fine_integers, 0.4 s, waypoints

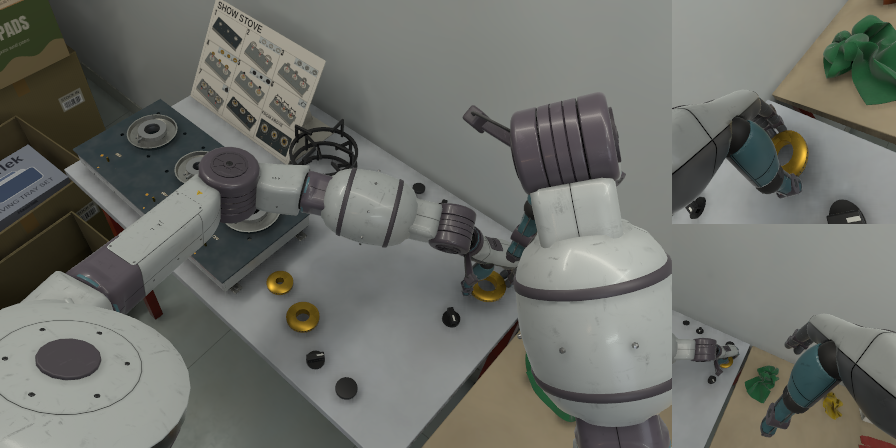R 718 -171 582, 0 0 -100, 100 0 0, 119, tips 21 -14 152, 30 130 154, 6 130 155. L 933 -18 41, 2 0 -100, -93 38 -1, 79, tips 22 -7 153, 30 -105 155, 6 -106 155. Base. Camera 188 -366 1183, 40 48 -78, 77 -63 1
71773,-17144,58206,-22195,-22199,-53,11900,2130,-1362,15190,2993,12961,15360,575,13027,15451,93338,-1828,4122,-17459,25925,-108,7866,2155,-658,15341,3010,-10538,15466,580,-10591,15462,0,0,0

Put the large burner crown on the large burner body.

71747,-17137,58204,-22197,-22201,-54,11900,2125,-1353,15192,2996,12954,15362,572,13022,15453,93179,-1689,6248,-17458,25938,-102,6412,2153,-1868,15340,2992,-9805,15457,588,-10062,15414,-15,6,2
